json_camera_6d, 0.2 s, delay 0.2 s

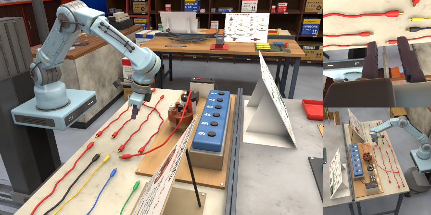R -95 16 976, -22 87 44, -13 42 -90, 28. Base. Camera 575, -3 -90 -43
{"arm": {"position": [-0.095, 0.016, 0.976], "rotation": [0.967, 0.256, -0.019, -0.129, 0.421, -0.898], "gripper": 0.028}, "base": [0.000, 0.000, 0.000]}

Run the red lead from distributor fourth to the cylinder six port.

{"arm": {"position": [-0.118, 0.098, 0.949], "rotation": [0.826, 0.479, 0.297, 0.084, 0.416, -0.905], "gripper": 0.030}, "base": [0.000, 0.000, 0.000]}
